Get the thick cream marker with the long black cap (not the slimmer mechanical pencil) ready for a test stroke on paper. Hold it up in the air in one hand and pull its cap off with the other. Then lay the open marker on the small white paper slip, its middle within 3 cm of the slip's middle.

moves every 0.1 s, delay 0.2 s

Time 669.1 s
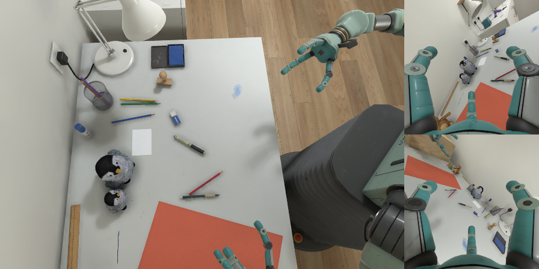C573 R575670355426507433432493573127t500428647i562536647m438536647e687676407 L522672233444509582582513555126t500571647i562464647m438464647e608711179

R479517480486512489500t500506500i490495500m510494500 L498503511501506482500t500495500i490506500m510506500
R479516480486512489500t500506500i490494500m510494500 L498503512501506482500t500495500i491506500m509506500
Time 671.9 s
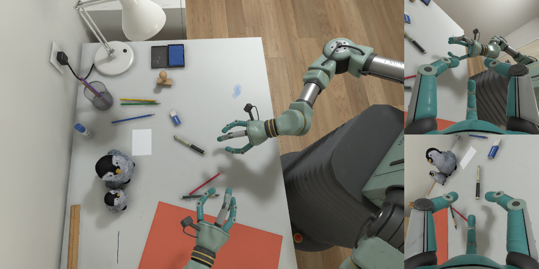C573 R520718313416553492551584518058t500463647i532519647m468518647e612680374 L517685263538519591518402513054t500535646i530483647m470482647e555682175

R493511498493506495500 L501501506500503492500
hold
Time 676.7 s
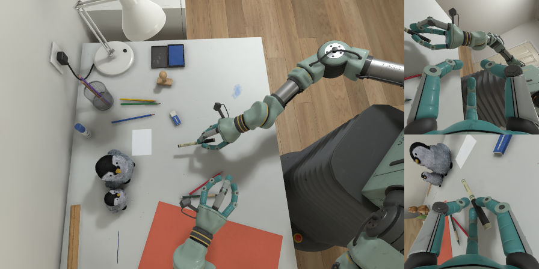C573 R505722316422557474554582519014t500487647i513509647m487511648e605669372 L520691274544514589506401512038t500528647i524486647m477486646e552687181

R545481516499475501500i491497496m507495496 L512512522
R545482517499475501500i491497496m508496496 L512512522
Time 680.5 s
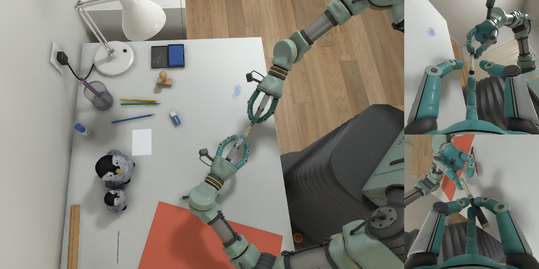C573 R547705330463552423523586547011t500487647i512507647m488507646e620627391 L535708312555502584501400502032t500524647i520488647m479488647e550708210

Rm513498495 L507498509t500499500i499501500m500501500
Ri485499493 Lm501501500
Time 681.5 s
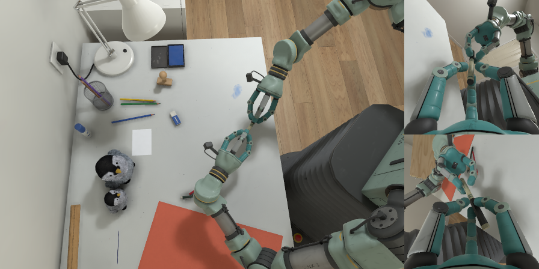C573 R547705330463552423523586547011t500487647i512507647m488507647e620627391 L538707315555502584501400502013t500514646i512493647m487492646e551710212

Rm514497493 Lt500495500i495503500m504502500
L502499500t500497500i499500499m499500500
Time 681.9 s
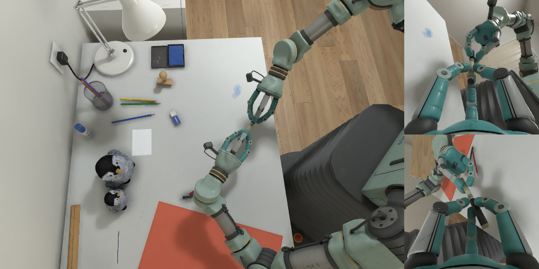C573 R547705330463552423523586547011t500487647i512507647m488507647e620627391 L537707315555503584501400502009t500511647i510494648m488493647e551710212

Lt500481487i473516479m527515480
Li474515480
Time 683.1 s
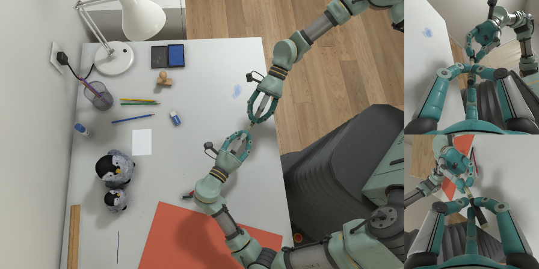C573 R547705330463552423523586546017t500481647i513508645m488508645e620627391 L538708316555503584501400502005t500509645i509495646m489494646e551710212

Ri495502496m503503497
R502499502i496502497m503503498
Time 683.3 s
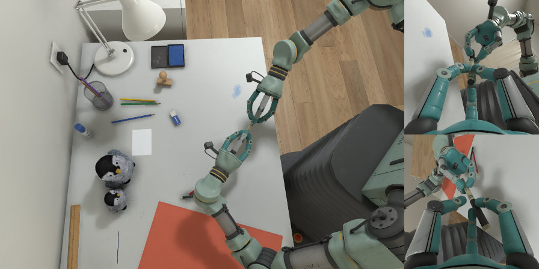C573 R547705330463552423523586546020t500479647i513510644m487510644e620628391 L538708316555503584501400502005t500509645i509495646m489494646e551710212

Ri497502499m502503499
R502500501i498501500m501502500
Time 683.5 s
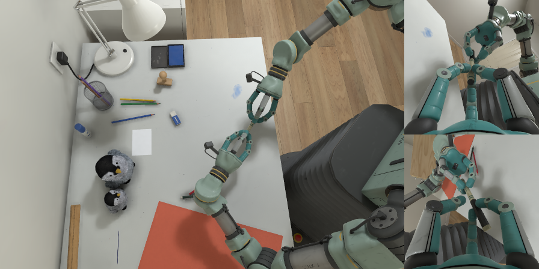C573 R547705330463552423523586546021t500479647i513511643m486511643e620628391 L538708316555503584501400502005t500509645i509495646m489494646e551710212

R503501502i499501501m501502501e502507503
R504502504499502501500i500500501m500501501e509512509
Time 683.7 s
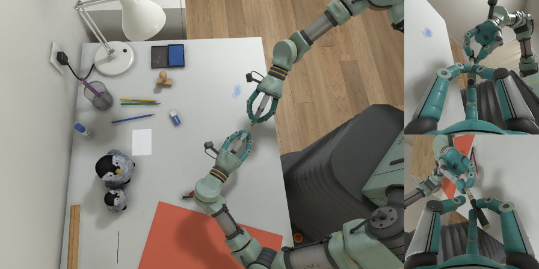C573 R547705330463552423523586546022t500479647i513511644m486511644e620628392 L538708316555503584501400502005t500509645i509495646m489494646e551710212

R506502507497504502500i501500501m499501501e515516514
R507503509496506502500i502500501m499500501e519521517
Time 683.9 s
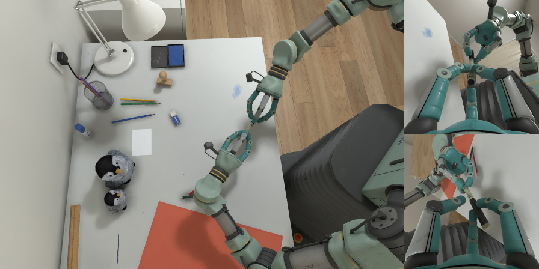C573 R548706331462551423523586546023t500479647i513512645m485512645e621630393 L538708315554503584501400502005t500509645i509495646m489494646e551710212

R508503510495507503500i503500501m498500501e520522517
R508504510496507503500i504499501m497499501e519521515
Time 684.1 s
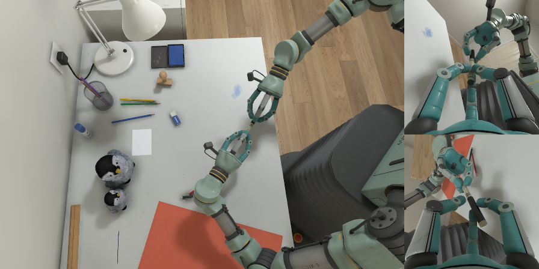C573 R549706332458549423523587543024t500479647i514512645m485512645e624633396 L538708315554503584501400502005t500509645i509495646m489494646e551710212

R507503508496506503500i504499501m497498501e516519512
R505501505e510512507
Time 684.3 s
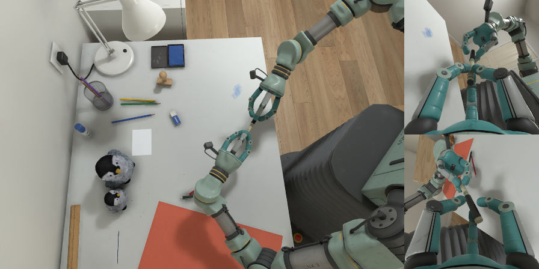C573 R550707334454546424524589539025t500479647i517511646m483512646e628636399 L538707315555503584501400502005t500509645i509495646m489494646e551710212

Re504507503 Li474513481m526513481
hold
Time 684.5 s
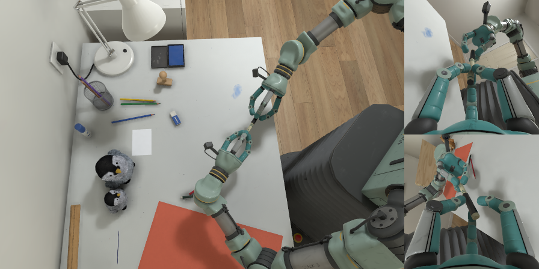C573 R550707335452544424523590538026t500479647i518510646m482511646e631639400 L538707315554503584501400502005t500509645i509495646m489494646e551710212

Rt500505500i497498500m504498500
hold
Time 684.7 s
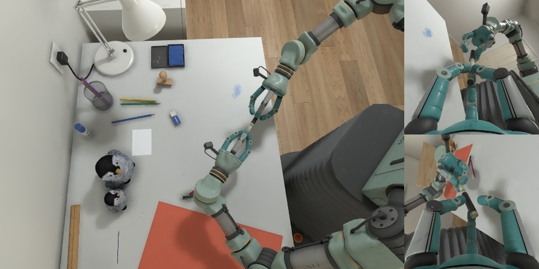C573 R550707335452544424523590537027t500479647i518510646m482510646e631639401 L538707315555503584501400502005t500509645i509495646m489494646e551709212

Rt500505500i496498500m504498500
Rt500505500i496498500m504498500
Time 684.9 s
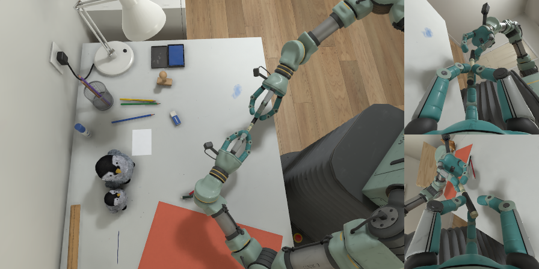C573 R550708335452544424523590537021t500482647i517509646m484509646e631639401 L538708315555503584501400502005t500509645i509495646m489494646e551709212

Rt500505500i496498500m504498500
Rt500501500i496498500m504498500
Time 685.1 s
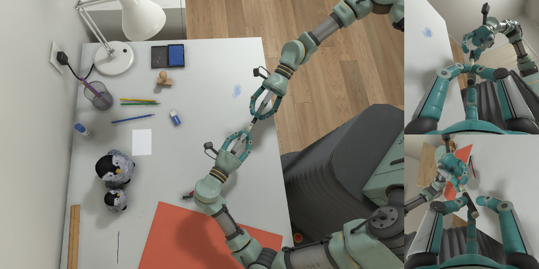C573 R550707335452544424523590537016t500485647i514508646m486508647e631639401 L538708315555503584501400502005t500509645i509495646m489494646e551709212

Ri496498501m500499500
Ri496498500
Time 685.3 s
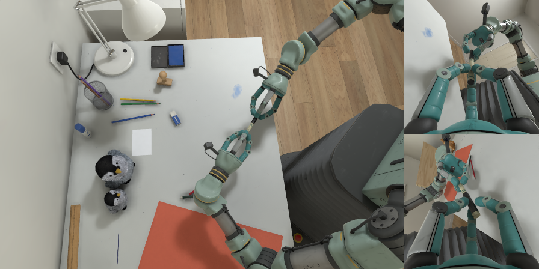C573 R550707335452544424523590537014t500486647i512507646m487508647e631639401 L538708315555503584501400502005t500509645i509495646m489494646e551709212

Rt500502499i499499499m502498499
Rt500511495i490494493m514493493
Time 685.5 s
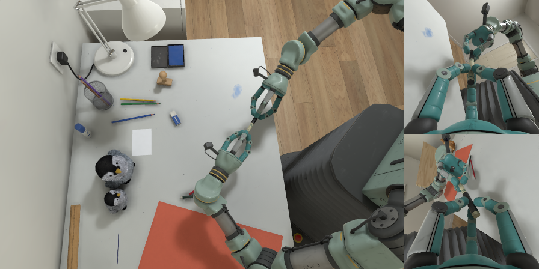C573 R550707335452544424523590537014t500484647i511506647m486508647e631639401 L538708315555503584501400502005t500509645i509495646m489494646e551709212

Rt500517491i483490488m521489487
Ri482490488m520489487
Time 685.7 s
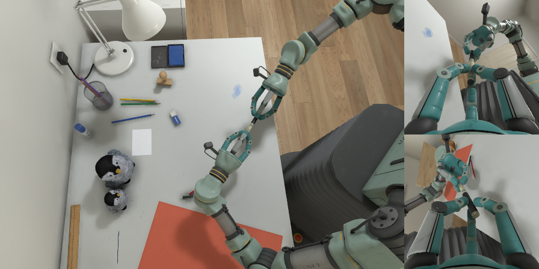C573 R550707335452544424523590537011t500485647i511506646m488507647e631639401 L538708315555503584501400502005t500509645i509495646m489494646e551709212

Ri483491489 Lt499483490m527513481
Rt500514493m519488488
hold
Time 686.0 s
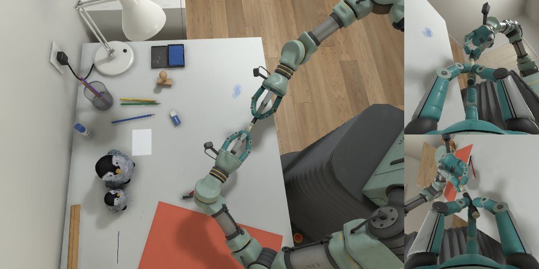C573 R550707335452544424523590537009t500487646i510505646m489507646e631639401 L538708315555503584501400502005t500509645i509495646m489494646e551709212

hold
R503499502
R504499504
R505499507t500515492i481491488m520487486
R507499509t500517491i479490486m522486484
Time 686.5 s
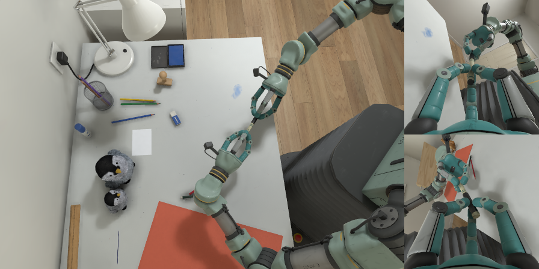C573 R550707335452544424523590537009t500487646i510505646m489507647e631639401 L538708315555503584501400502005t500509645i509495646m489494646e551710212

R509499513t500519489i477489483m524485481
R511498516t500520489i476489483m526485481
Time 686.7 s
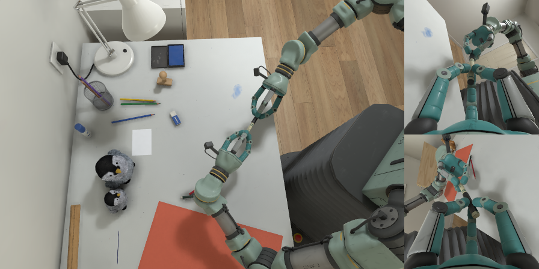C573 R551707336452544424523590537009t500487646i510504645m489507646e632639401 L538708316555502584501400502005t500509646i509495646m489494646e551710212

R513498518t500514493i482493489m520488487
R516498522i483494490m519488487
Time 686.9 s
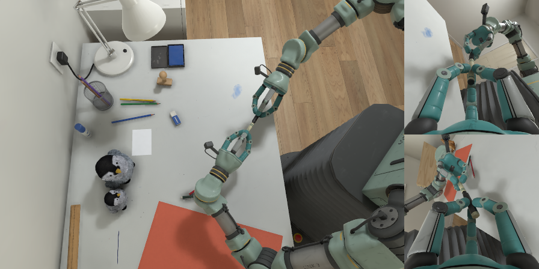C573 R552707339452544424523590537008t500488646i509504645m489507646e634639402 L538708315555503584501400502005t500509646i509495646m489494646e551709212

R518499525
R517498524
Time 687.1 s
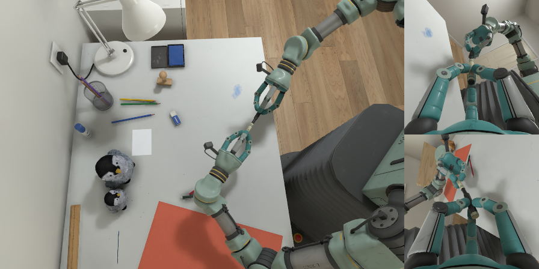C573 R555707342452544424523590537008t500487646i509504645m488507646e637638404 L538708315554503584501400502005t500509646i509495646m489494646e551709212

R514498519
R510498514
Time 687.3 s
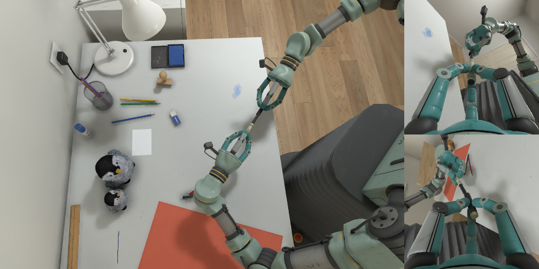C573 R558707347452544424523590537008t500487646i509505645m488506646e640638405 L538708315555503584501400502005t500509646i509495646m489494646e551709212

R506499508e507505503
Re502504501
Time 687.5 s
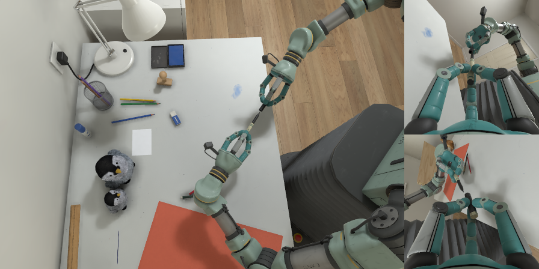C573 R559707350452544424523590537008t500487646i509505645m488506646e642638406 L538707315555503584501400502005t500509646i509495646m489494646e551709212

Lt499483489m527512480
hold
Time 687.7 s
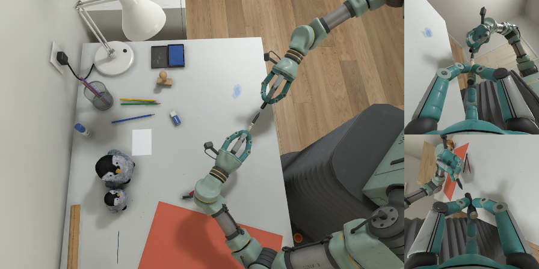C573 R560707351452544424523590538008t500487646i509505645m488506646e643639407 L538708315555503584501400502005t500509646i509495646m489494646e551710212

hold
hold
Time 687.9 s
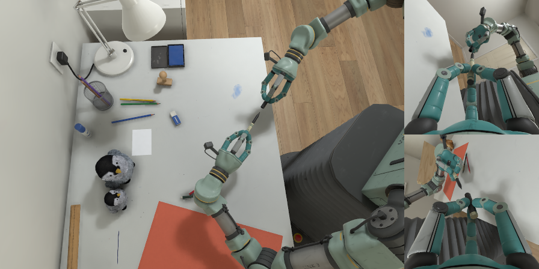C573 R560707351452544424523590537008t500487646i509505645m488506646e643638407 L538707315555503584501400502005t500509645i509495646m489493646e551710212

R498503498500504500500t500510495i487497494m516492491 L493500499499496501500t499487493i479510486m522509486
R494508497501508499500t500508497i490499496m513494493 L484501499498492502500t499491495i483508490m518507490
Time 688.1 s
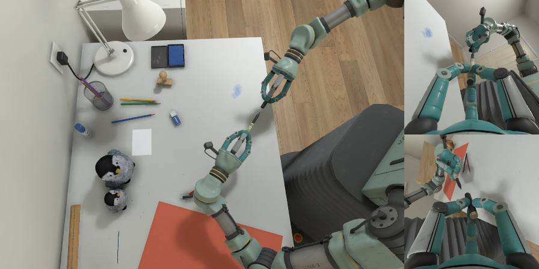C573 R560707351452544424523590537008t500487646i509505645m488506646e643638407 L538707315555503584501400502005t500509645i509495646m489493646e551710212

R488514496502514498500t500506497i492499497m511495494 L473503499496486503500t499493497i486506492m515505492
R483518495503517498500t500505498i494499497m509495495 L465504499494482503500t499495497i488505493m513504493
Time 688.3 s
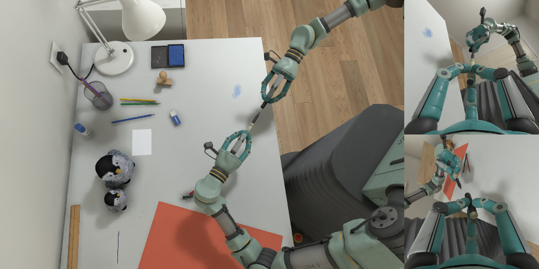C573 R559709350450544426525590537009t500487646i509506646m488507647e643639407 L535708315551504586502400503006t500509646i509494646m489493646e551710211

R480520494503519498500t500504498i495499498m509496496 L461504499493479503500t499496498i490504494m512503494
R479520493502520498500t500503499i496500498m508496496 L459503499492479503500t499497498i491504495m510503495
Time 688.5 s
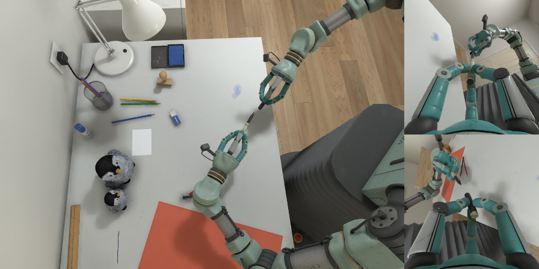C573 R556712350443546432530589536010t500487646i510506646m488507647e643642407 L529709315543507590503400507006t500510646i509494647m489493646e551709210

R479520494502521498500 L458503499492478503500t499497499i491503496e500499496
R480521494502521497500 L458502499492478502500i492503496m508503496
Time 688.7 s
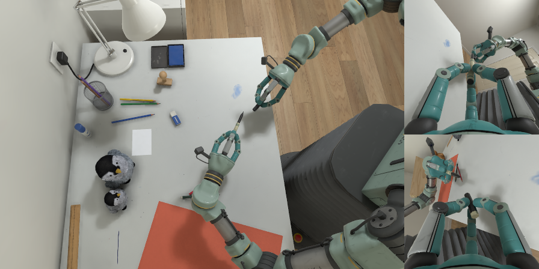C573 R552715349437548439535588533010t500487647i510506646m488507647e643647407 L522710315531512594504401512007t500510646i510494647m489493646e551708208

R481522494502521497500i495499498 L458502499492478501500t499498499
R483523494502520497500t500504498i494499498 L458502499492478501500
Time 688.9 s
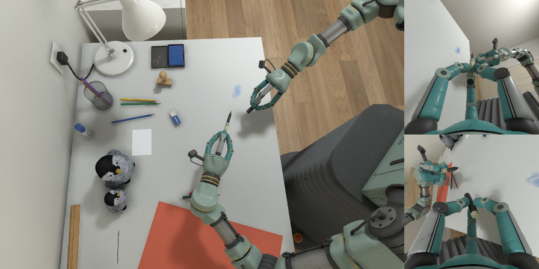C573 R548719348431550448540587530011t500487647i510507646m488507647e642653406 L514711315519517597503402517007t500511646i510494647m489493646e551708207

R487524496502519497500 L458502500492478501500i492502497m507503497
R490523497502517498500i495499498 L459502500492478500500
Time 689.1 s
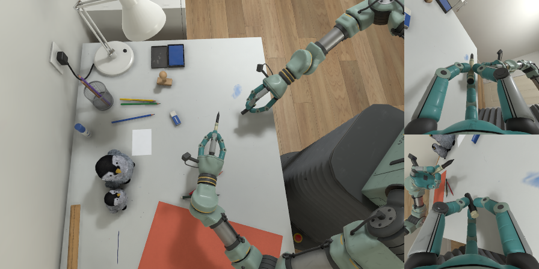C573 R544724347426552457545585525011t500487647i510507646m488507647e641660404 L506712315506522597501402522008t500511646i510495647m489493646e551707207

R494523498501514498500t500503498 L459501500492478500500i493502497
R497521499501509499500 L458501500492478499500
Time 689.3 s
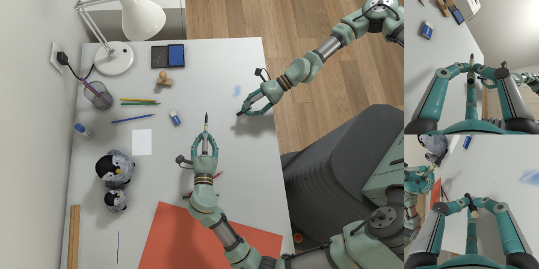C573 R542728347423554466549584521010t500487647i510506646m488507647e641666402 L498713315494527596498404527008t500511646i510494647m489493646e549706207

R500518500500505500500 L458502501492478498500
R503514500 L458502501492478498500m507503497e490500520
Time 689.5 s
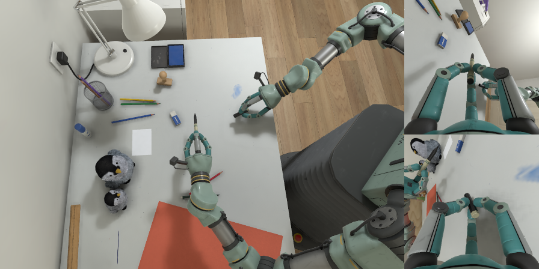C573 R541732347421555471551584518011t500487646i510506646m488507647e640672401 L491713315482531593494405531008t500511646i510495647m489493646e548705207

R503510501 L459502501492478497500i493501497
R503506501m507496497 L459503501492478497500
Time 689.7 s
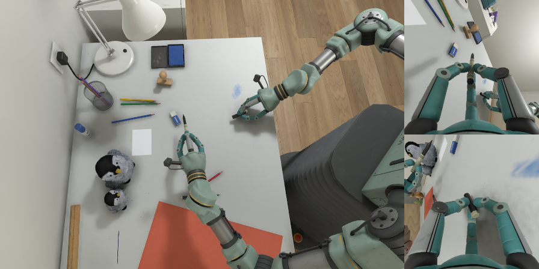C573 R541734347421555472552584518011t500487646i510506646m488507647e641675400 L485714315473535590490406533008t500511646i510495647m489493646e546704210

L458504501493478496500
L458504501493478496500
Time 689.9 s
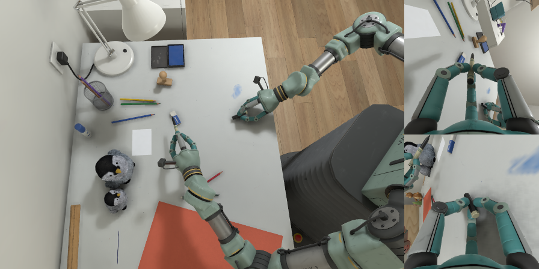C573 R541736347421554472552584517011t500487646i510506646m488507647e642676399 L475715315460541582482409536008t500511646i510494647m489493646e544705214

L458506501493478496500
L458507501493478496500
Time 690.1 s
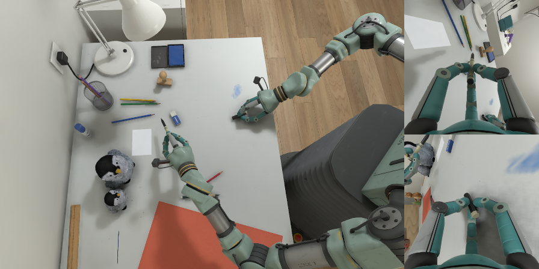C573 R541737347421554472551584517011t500487646i510506646m488507647e642677399 L469716315454544577477410537008t500511646i510494647m489493646e542705219

L461510501494480496500
L464512501495484496500
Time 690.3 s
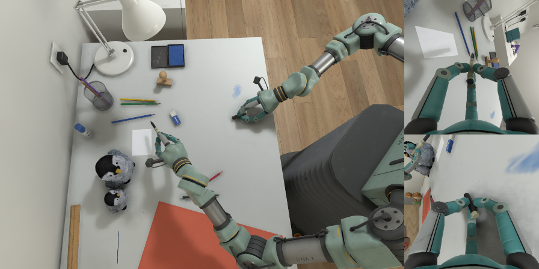C573 R541737347421554472551584517011t500487646i510506646m488507647e642677399 L460718315444549567468413537008t500511646i510494647m489493646e540705226

L471516500497490497500
L479520499
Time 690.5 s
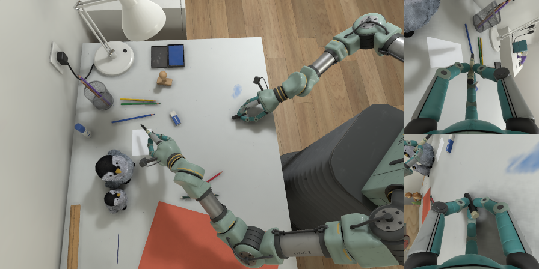C573 R541737347421554472551584517011t500487646i510506646m488507647e642677399 L454720315439552560463414536008t500511646i510494647m489493646e539704232

L492526496499498500500
Rm508497496 L503529493
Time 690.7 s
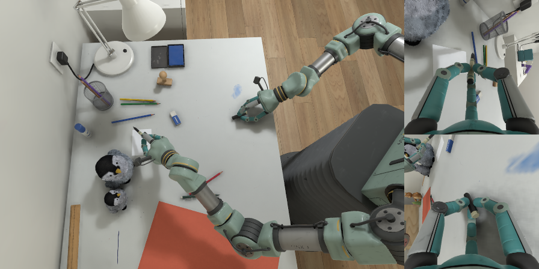C573 R541737347421554472551584517011t500487646i510506646m488507647e642677399 L448724314437554556459416535008t500511646i510494647m489493647e538703235

L508528492
L508522494
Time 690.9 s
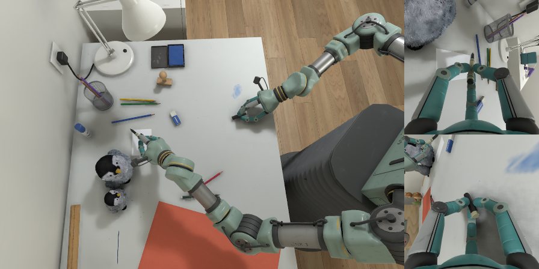C573 R541737347421554472552584517011t500487646i510506646m488507647e642677399 L448729313437554555459416536008t500511646i510494647m489493647e539705236

L505515497
L504510498
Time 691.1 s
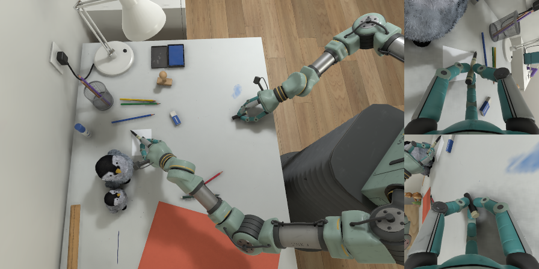C573 R541737347421554472551584517011t500487646i510506646m488507647e642677399 L449732312437554555459416535008t500511646i510494647m489493647e541707235

L502505499
hold
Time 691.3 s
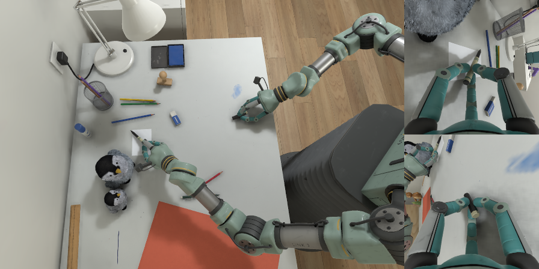C573 R542737347421554472551584517011t500487646i510506646m488507647e642677399 L449735312436554555459416535008t500510646i510493647m488493647e542708235

hold
hold
